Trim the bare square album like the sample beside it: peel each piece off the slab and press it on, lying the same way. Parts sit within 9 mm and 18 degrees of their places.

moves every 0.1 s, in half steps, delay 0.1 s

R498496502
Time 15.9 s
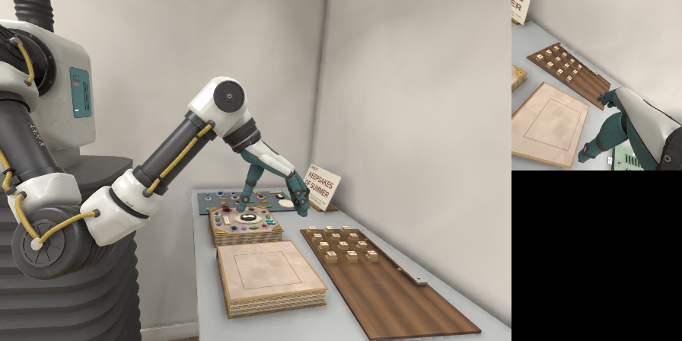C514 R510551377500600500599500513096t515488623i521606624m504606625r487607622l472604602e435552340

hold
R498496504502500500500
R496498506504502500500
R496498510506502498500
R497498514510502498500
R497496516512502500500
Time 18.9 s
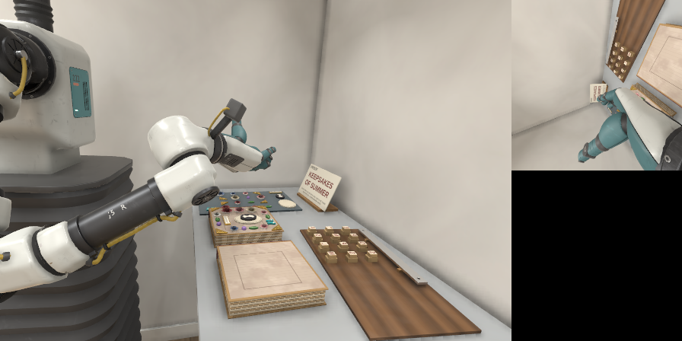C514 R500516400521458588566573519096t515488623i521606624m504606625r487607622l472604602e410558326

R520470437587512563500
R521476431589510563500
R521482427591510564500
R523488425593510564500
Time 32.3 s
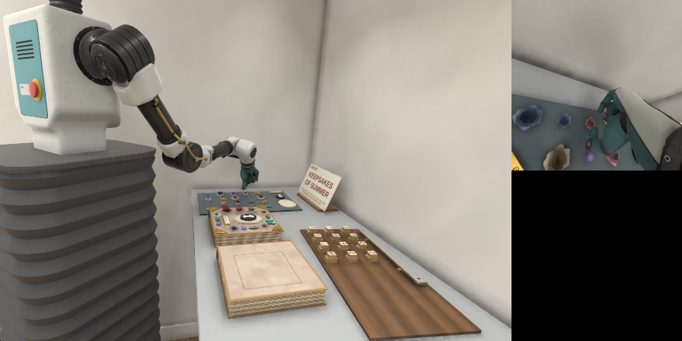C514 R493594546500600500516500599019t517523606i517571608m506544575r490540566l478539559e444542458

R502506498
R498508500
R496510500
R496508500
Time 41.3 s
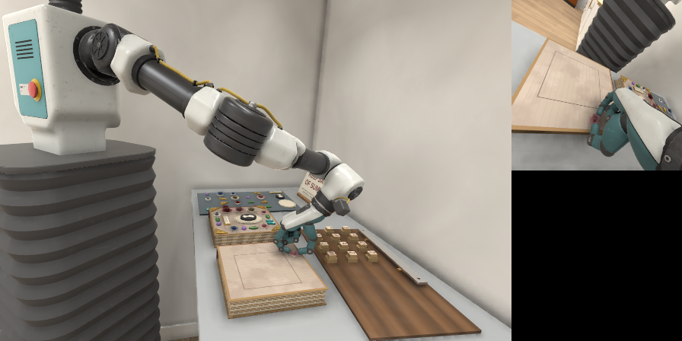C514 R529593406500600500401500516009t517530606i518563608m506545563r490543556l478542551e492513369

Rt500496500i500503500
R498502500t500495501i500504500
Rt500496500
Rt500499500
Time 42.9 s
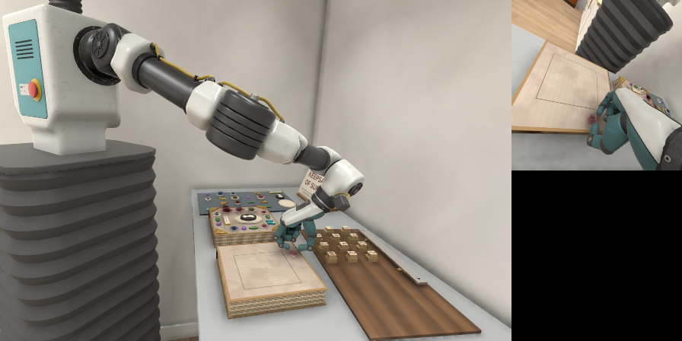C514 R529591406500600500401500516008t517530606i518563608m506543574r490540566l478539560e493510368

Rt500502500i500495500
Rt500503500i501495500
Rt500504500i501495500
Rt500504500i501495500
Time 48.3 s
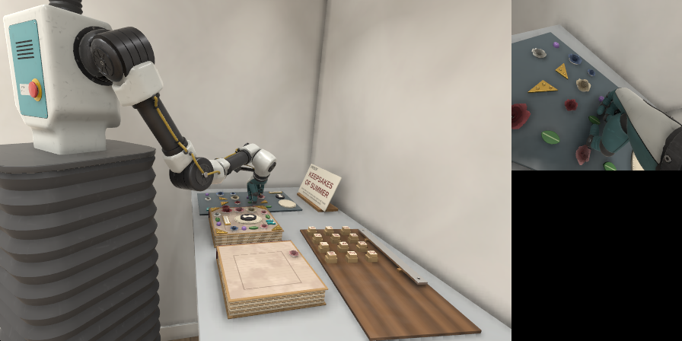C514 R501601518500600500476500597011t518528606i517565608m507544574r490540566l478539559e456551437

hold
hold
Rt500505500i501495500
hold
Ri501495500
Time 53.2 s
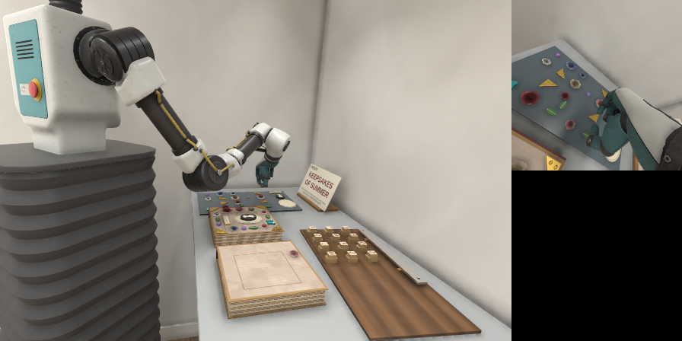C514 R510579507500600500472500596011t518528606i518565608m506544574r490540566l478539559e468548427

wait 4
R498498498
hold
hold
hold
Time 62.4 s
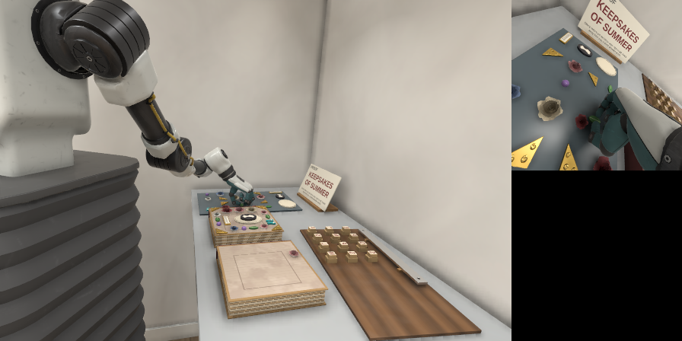C514 R491601507500600500600500509003t517533606i518558608m506544568r491541561l479540555e443535429

R498488498t501509496i502491496r499501498l500501498
R500480500m500500497r499501498l500501498
R498464498t501508496i501492496m500501498r500501498l500501498
R498450496t501507496i501493496m500501498r500501498
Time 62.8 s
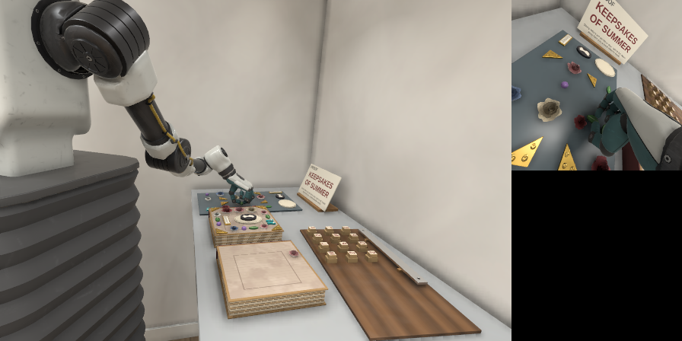C514 R491599507500600500600500509002t518533607i519557609m506544565r490541558l478541553e443536429

R502444490t501506497i501494497r500501498
R509448478t501505497i501495497l500500499
R520456451500498500500t500504498i500496497
R529462429500496500500t500503498m500500501
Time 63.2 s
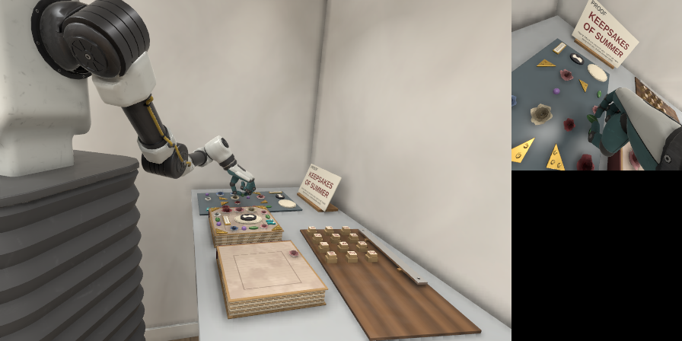C514 R493589504500600500600500509002t518534607i519557609m506545563r490542556l478542551e441539426

R532474411i501497498r500500501l501499501
R532482403500496498500m500500502r500500502l501499502
R530490393498496498500t501504498i501496498
R525494385498496500500i501495498
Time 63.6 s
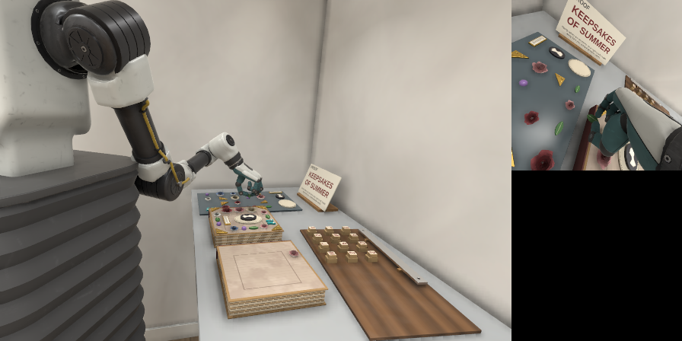C514 R500585483500600500599500513002t518534606i519557608m506545565r490542558l479541553e443552408

R521496377500496500500m500500499r500500499l500500499
R517496371500494500500t500504498
R511496365
R503496364498496500500t500503498
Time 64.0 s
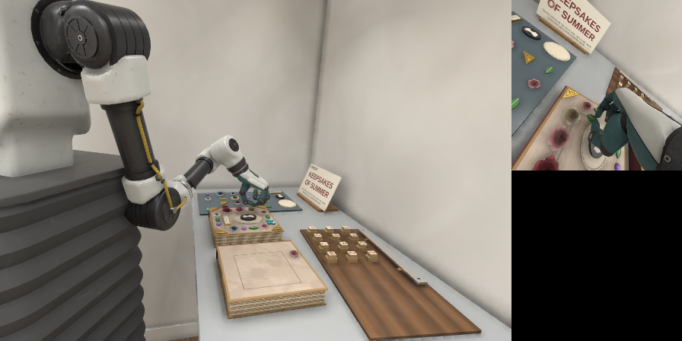C514 R504585457500600500599500516002t518534606i519557609m506545564r490542557l478541552e446560384

R495498362500494500500t500503499i500496498m500500501
R489496362500494500500r500500501l500500501
R483496367m500500502
R479496371498496500500t501502499i501497498r500500502l500500502
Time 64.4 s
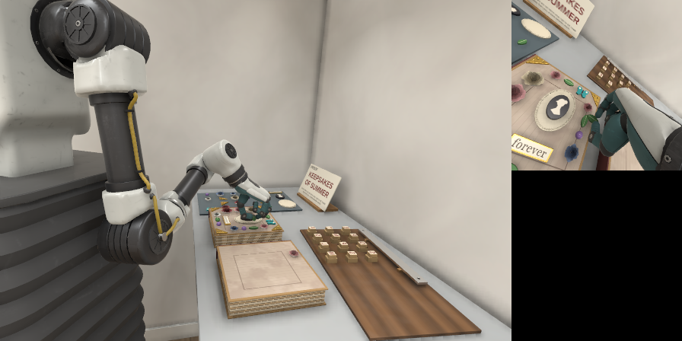C514 R503584433500600501598500519002t518534607i518557609m506545565r490542558l478541552e450561361

R473498381498496500500m500499502
R471498387498496500500r500500502
R472500397t500502499m500499502l501499501
R470500405500498500500m500500501
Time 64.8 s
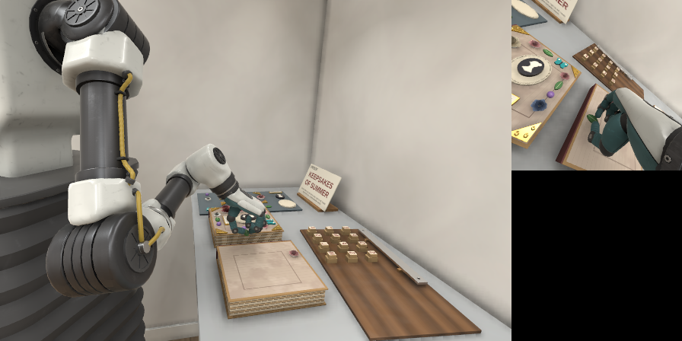C514 R498584408500600500598500522002t518533607i519557608m507544567r490542560l478541554e454551329

R470500411500498500500t500503498
R471500417498498500500
R475502435498498500500r500500499
R480504455m500500499
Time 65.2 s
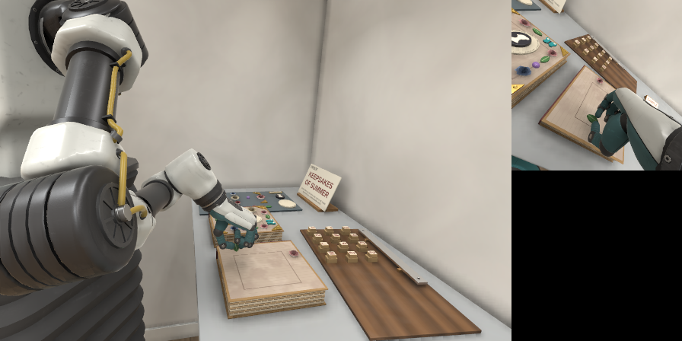C514 R493585390500600500597500523002t518534606i519557608m507544568r490542560l479540555e459531306

R489508478i500496498l500501499
R494510496
R498508504m500501499r499500499
R498506504l500500499
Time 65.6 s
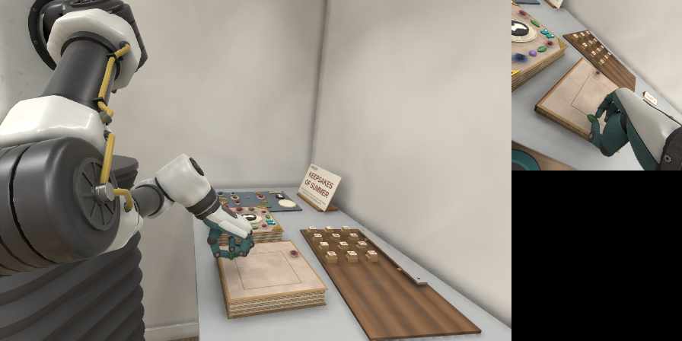C514 R491586385500600500597500524002t518534606i518557608m507544567r490542559l479541554e458524301

hold
hold
hold
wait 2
R496498506
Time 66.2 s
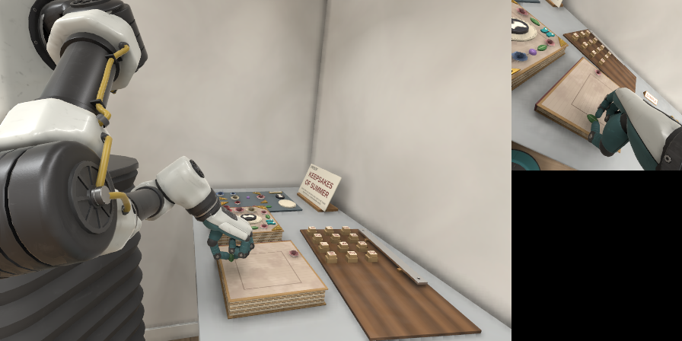C514 R491587385500600500597500524002t518534606i518557608m507545566r490542559l478541553e457524301

R496498508
hold
hold
hold
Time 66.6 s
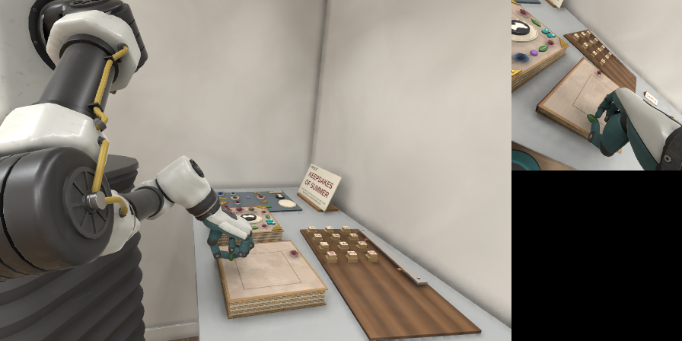C514 R491587386500600500597500524002t518534606i518557608m507545566r490542559l478541553e455526302

R498508498500494500500
R498518494500488502500
R498524494500488502500
R498522498500492500500
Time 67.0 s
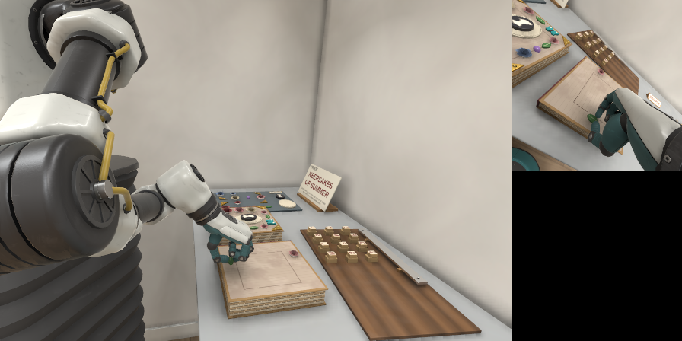C514 R491590385500600500596500529002t518534606i518557608m507545566r490542559l478541553e458523300

R498518502
R496514504
R498512504
R498510502
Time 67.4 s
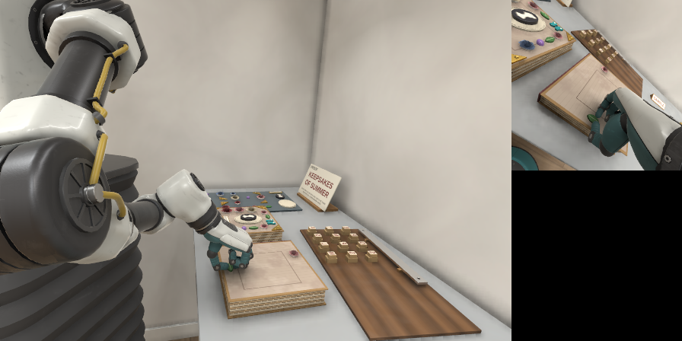C514 R491593385500600500595500531002t518534606i518557608m507545566r490542559l478541553e456524300

R498510502t500505498i501494497m500500499r500501499
Rt501507497i502492496m500500498r500501498l500501499
Rt501508497i502490496
Rt501509497i502489495m500500498r500501498l500501498
Rt501510496i502488494
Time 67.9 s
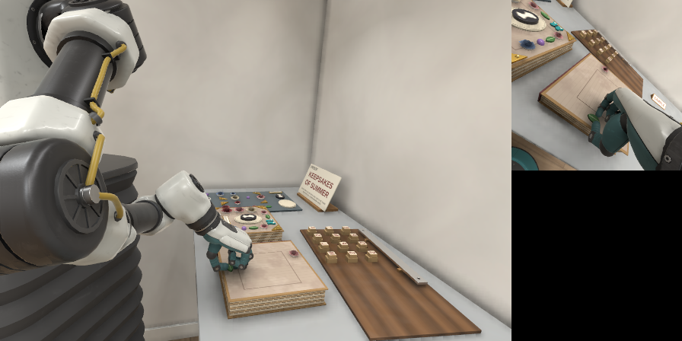C514 R491594385500600501595500531002t518534605i519558607m507545564r490543557l478542552e456524300

R500506504t501505498i501494497l501500500
R500504502t501500500i501500500m500500501r500499501l500500501
R500500504t500498501i500502500
R500496504
R500484506
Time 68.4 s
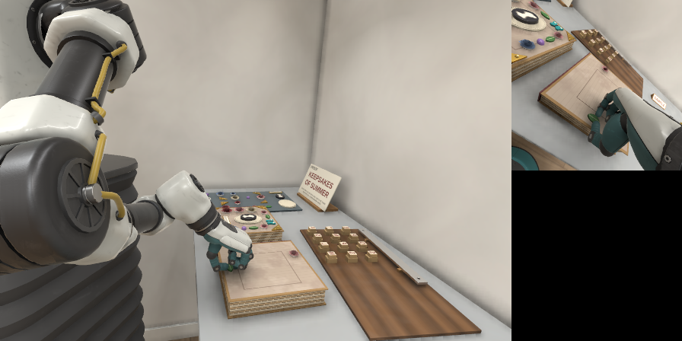C514 R491594385500600500595500531004t518533606i519559607m507545564r490542557l478542552e456523300

R498470510t500496501i499503500
R499466524500498500500t500496500i499505500m500499504r500500503l500500501
R502474544500494500500i499505500m500500506r500499504l501498504
R503484566500490500500m500500506
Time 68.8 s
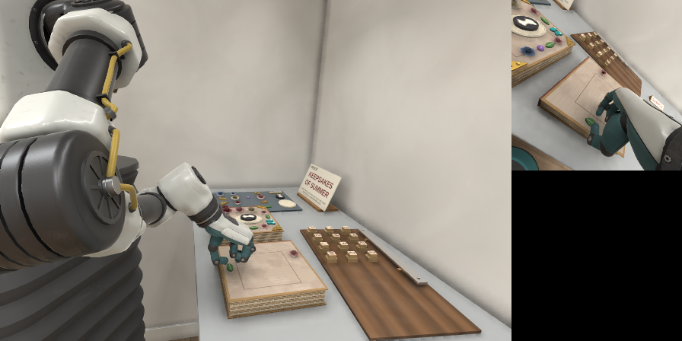C514 R491589386500600500595500531009t518530607i518562607m507544565r490542558l477542552e459523301

R501494580498486500500m500500506l502497504
R499498588498482500500r500500502l501499503
R498498594500478500500r500500502l501499503
R500498600500474500500r500500502
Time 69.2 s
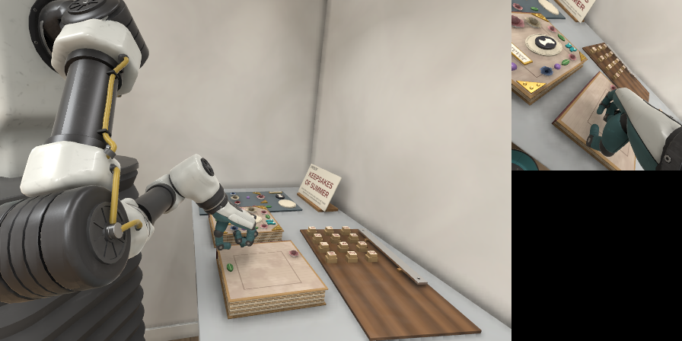C514 R492588401500600500592501540012t518528606i518565608m507544573r490541562l479539557e453539312

R502498608500470500500m500500501r500500502
R505498614500466500500r500500502l500500501
R505496620500462500500
R503496622500458498500
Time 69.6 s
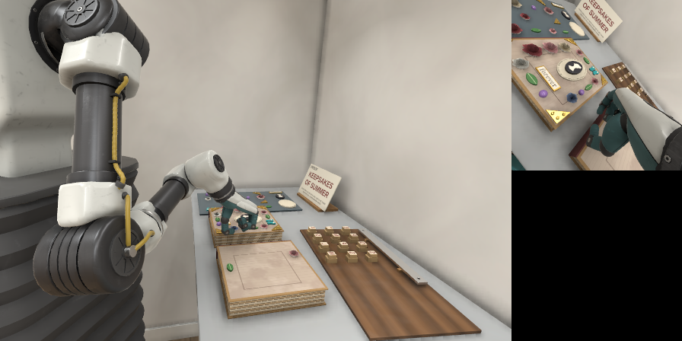C514 R493588422499600499582501558012t518528606i518565608m507544574r490541564l479539559e450553333

R503498626500456500500r500499501
R501498624502454500500
R501496622502454500500
R499498618502452500500
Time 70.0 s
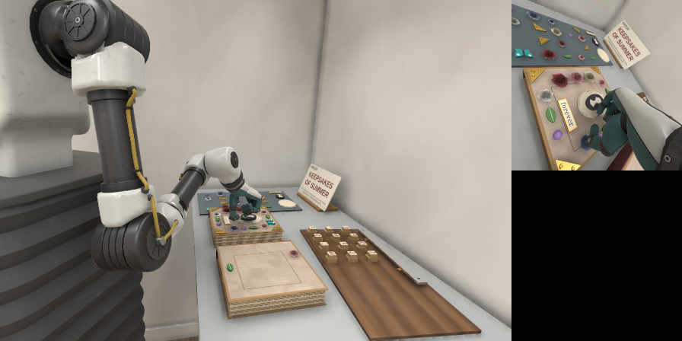C514 R494588447500600499560501580012t518528606i518565608m507544574r490540566l479539559e452560356

R497498618500452500500
R494498610500450498500
R492496604502450498500
R492496598502452500500
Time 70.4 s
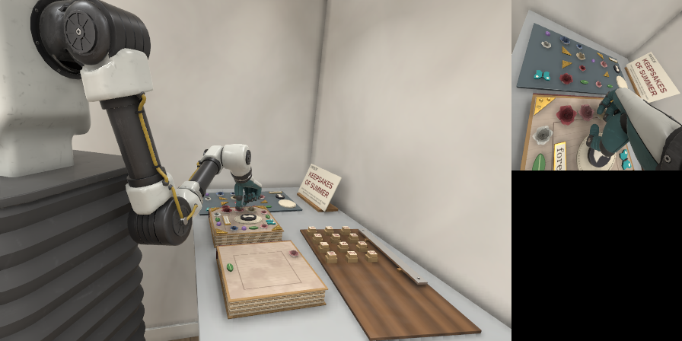C514 R494588471500600499530501595012t518528606i518565608m507544574r490540566l479539559e456560378

R490496592500452500500
R489498586500452500500
R487498577502454500500
R488502561502462500500
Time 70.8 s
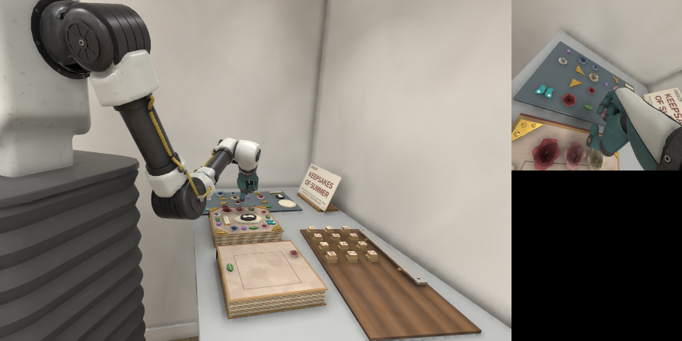C514 R492588490500600499496501600012t518528606i518565608m507544574r490540566l479539559e460554398

R492510542502474500500
R495518522500486500500
R496522506
R498520498
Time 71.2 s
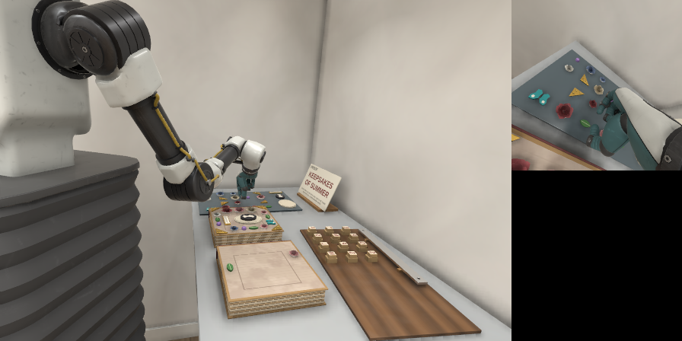C514 R491591501500600499476501597012t518528606i518565608m507544574r490540566l479539559e461548408

R498516498
R498510500502500498500
hold
hold
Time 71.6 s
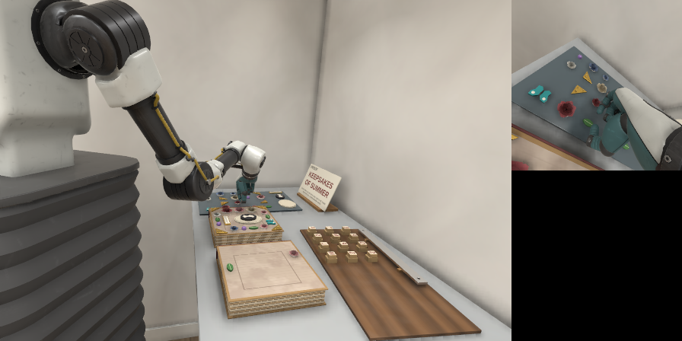C514 R491594501500600499476501597012t518528606i518565608m507544574r490540566l479539559e461548408

R498496498500500500500
hold
R498498498
R498506498
R498516496500500502500
R498522496
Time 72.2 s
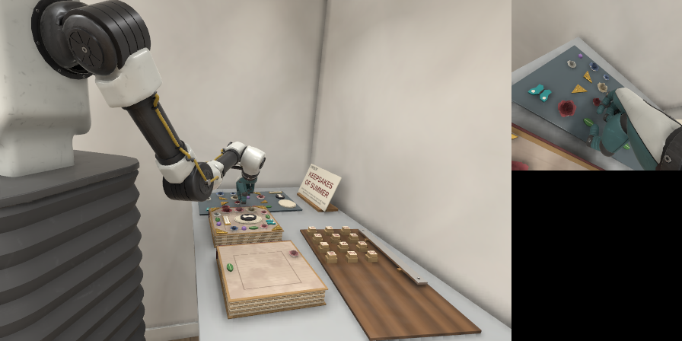C514 R491596500501600500476501597012t518528606i518565608m507544574r490540566l479539559e461549408

R498524496
R498518498
R496512498
hold
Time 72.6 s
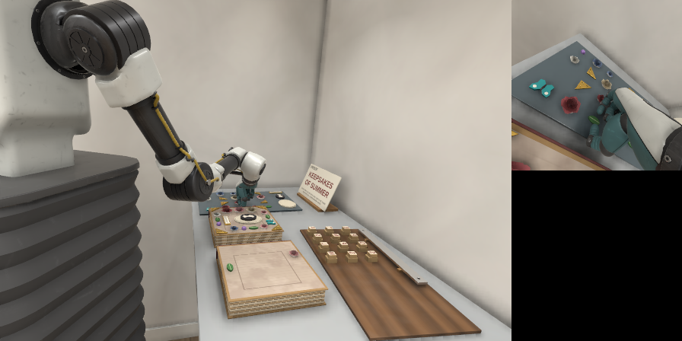C514 R491601500499600499476501597012t518528606i518565608m507544574r490540566l479539559e461549408

hold
hold
Rt500505500i500495500
hold
Ri500495500
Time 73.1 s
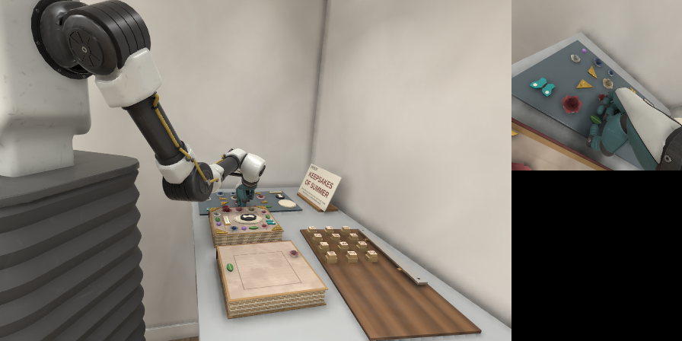C514 R491601500500600499476500597010t518529606i518565608m507544574r490540566l479539559e461549408

Ri501495500
Rt500501500
Rt500498500i500499500
R498498498t500501499i500497498m500500499r500500499l500501499
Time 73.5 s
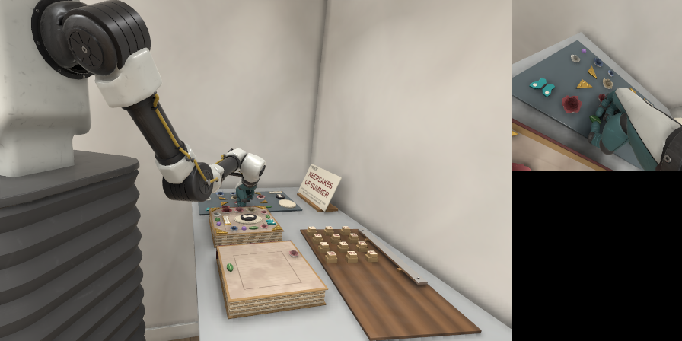C514 R491601500500600500476500597003t518533606i519559608m507544574r490540566l479539559e461549408

Rm500500498r500500498l500501498
Rt500503498i501495498m500500497
Rt500504498m500500497r500501498l500500498
Ri501495498m500500497r500501498
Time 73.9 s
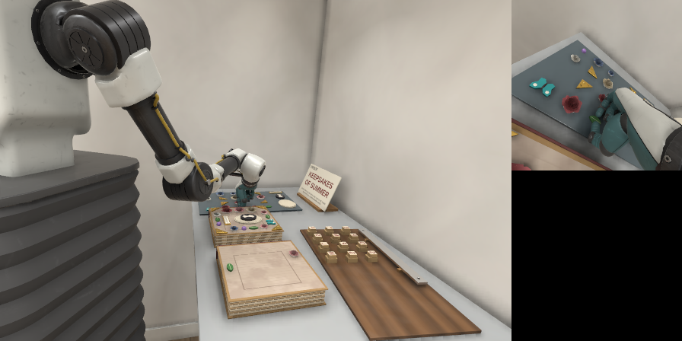C514 R491601500500600499476500597003t518533606i519558608m507544571r490540564l478539557e461549408

Rt500505498i501494498r500501498l501500498
Rt500506497i501493497m500500498r500500497l501501498
Rm500500498r500500497
Rt500507496i501492496m500500497l500501498
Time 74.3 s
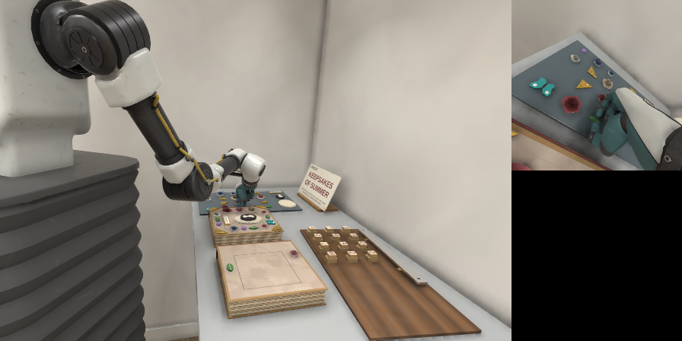C514 R491601500500600499476500597003t518533606i518558608m507544569r490541561l479540555e461549408

Rt501508496m500500497r500501498
Rt501509495i502491495m500500497r500501498l500501498
R498496498m500500497r500501498l500501498
R498494498m500501498r500501498
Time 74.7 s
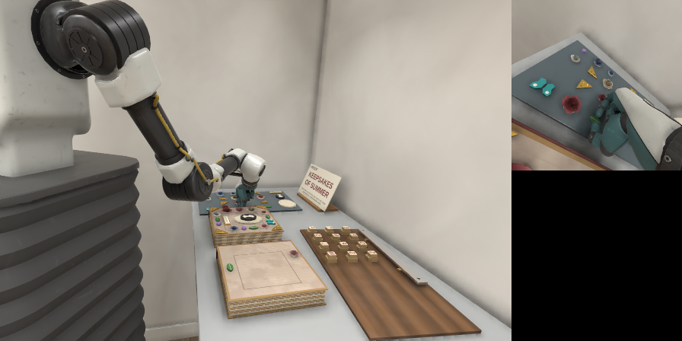C514 R491601500500600499476500597003t518533606i518558608m507544566r490542559l478541553e461549408

R498488498m500501498r500501498l500500498
R498484500i501491496l500500499
R498474500t501508496
R498458498r499501499
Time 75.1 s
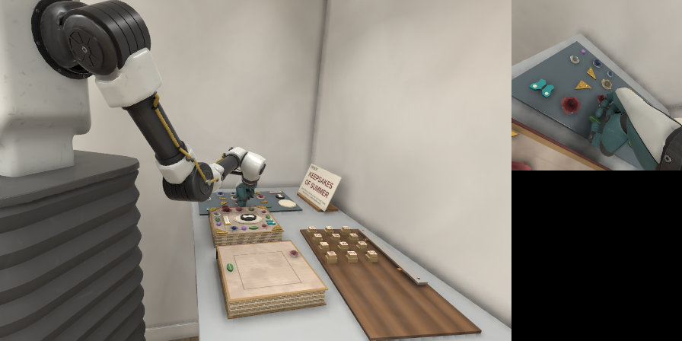C514 R491599500500600499476500597003t518533606i518558608m507545563r490543557l478541551e461549408

R502448494500498500500i502492495
R508448488500492500500t501507496
R519454475500482500500t501506497i502493496
R536458457500470500500i501493496
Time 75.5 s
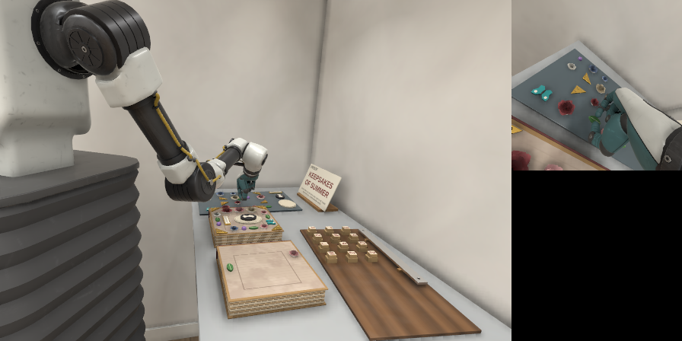C514 R492590499500600500472500596003t518533607i519558608m507545563r489543556l478542551e463549407

R548468436500462500500t500506497
R555476420500456500500
R554486406500452500500i501494497
R552490396500450502500
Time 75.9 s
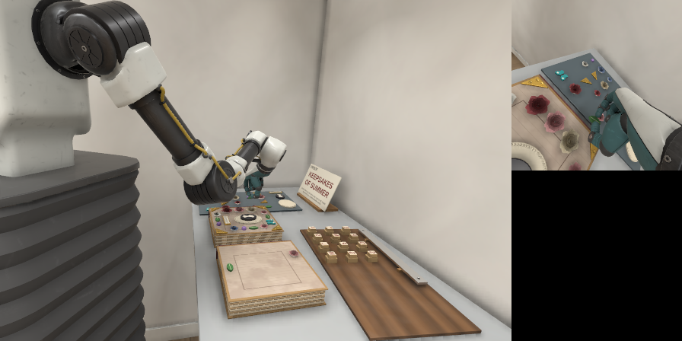C514 R503585483501600500444500583003t518533607i519558608m507545563r489543556l478542551e480546396

R550494388500450502500
R547496382500448500500t501505497
R545498376500448500500
R543498374500450502500
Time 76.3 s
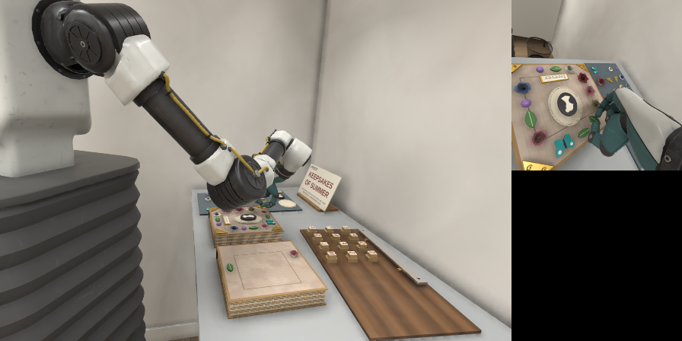C514 R513584460501600500418500557003t518533607i519558608m507545563r489543556l478542551e495539380

R539498372498452502500
R537498370498450500500
R533498373500452500500
R533498373500452500500
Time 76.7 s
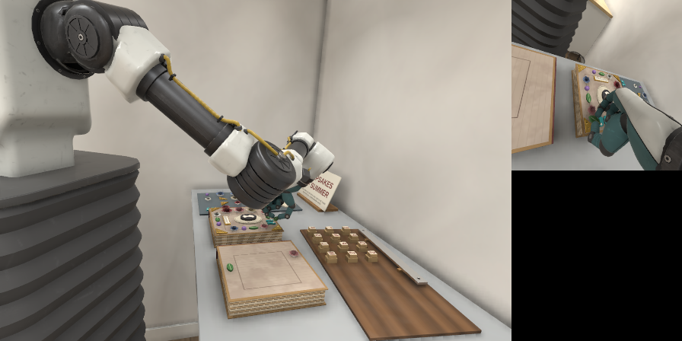C514 R520585437500600500405500530003t518533607i519558608m507545563r489543556l478542551e503532368

R531496377498454500500
R529496379498454500500
R526498389498456502500
R522498399500458502500
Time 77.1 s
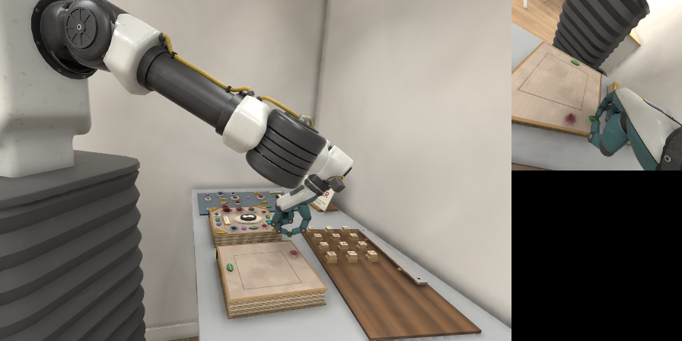C514 R527584412500600500400500498003t518533607i519558608m507545563r489543556l478542551e511517353

R519500419500466500500
R512502445498476500500
R505504472498486500500
R500506490
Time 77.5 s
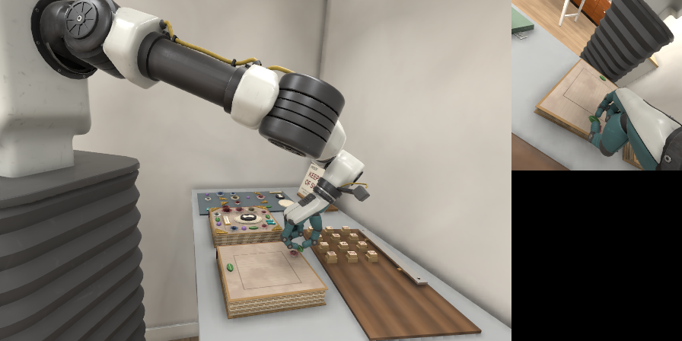C514 R531586397499600500403499476003t518533607i519558608m507545563r489543556l478542551e514505347

R498506498
R498506500
R498502500
hold
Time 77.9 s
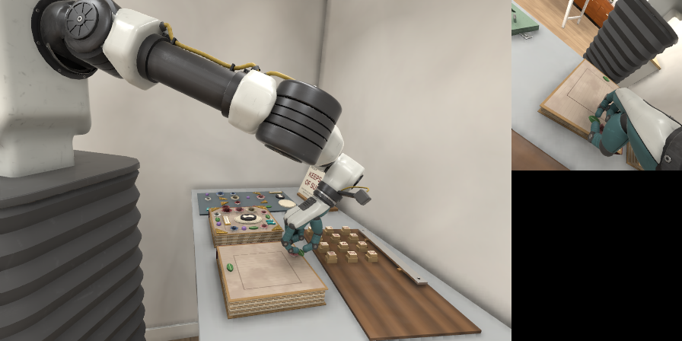C514 R531587397499600500403499475003t518533607i519558608m507545563r489543556l478542551e513508347

hold
hold
hold
R498496498
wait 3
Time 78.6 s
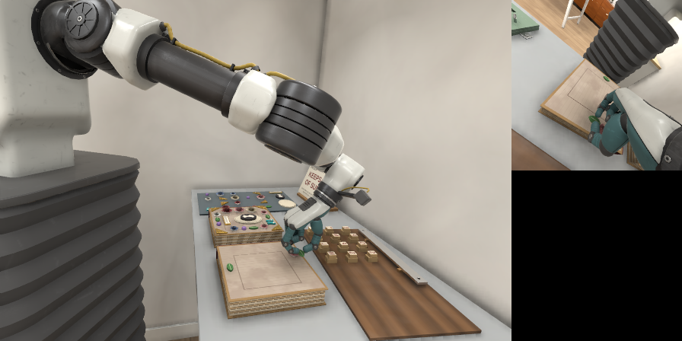C514 R531587397500600500403500475003t518533607i519558608m507545563r489543556l478542551e514507347

R498506500500496498500
R498514500500492498500
R496522500500492500500
R496520500
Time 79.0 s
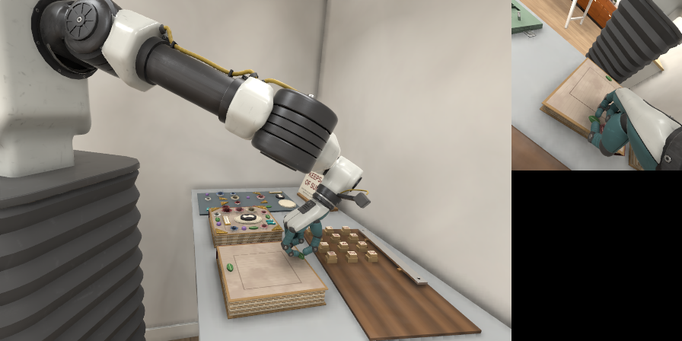C514 R531589397500600500404500472003t518533607i519558608m507545563r489543556l478542551e512510347

R498518500
R498514502
R498510500
R496508500
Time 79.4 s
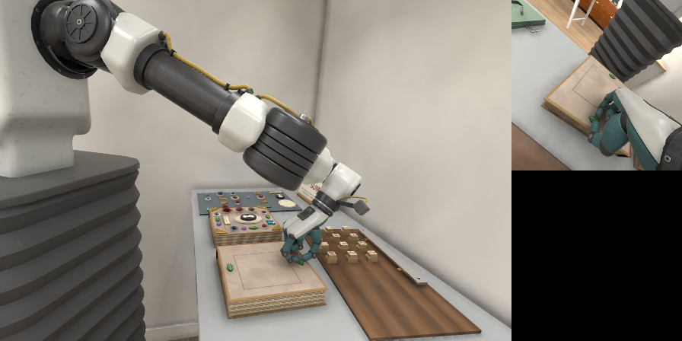C514 R531593397500600500404500471003t518533606i519558608m507545563r489543556l478542551e510517348

R496508500t500507497i501492496
Rt500508496i501491496
Rt500509496
R496508500502500500500t501510495i502490495
hold
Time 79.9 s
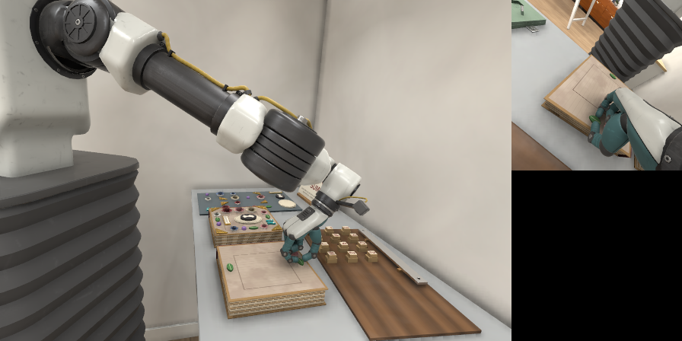C514 R531593397500600500404500471003t518533606i518558607m507545563r489543556l478542551e510517349

hold
Rt501511495i502489495
R496506500t500506498i501494498
R496502500t499500500i500499500
R496498500t500498500i500502500
R496494500
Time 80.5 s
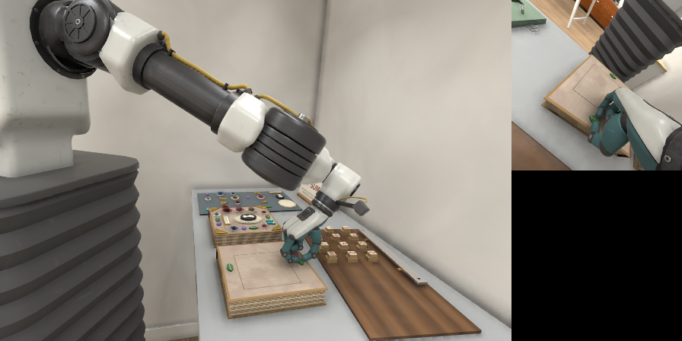C514 R531593397500600501404500471004t518533606i519558607m507545563r489543556l478542551e510517348

R496482504t500498500
R492466512500504500500t500494500i499507500m500499502r500499502l500500501
R485464533500510500500t499492500i498510500m500499506r500498503
R474474563500520500500m500498507r500498507l501498505
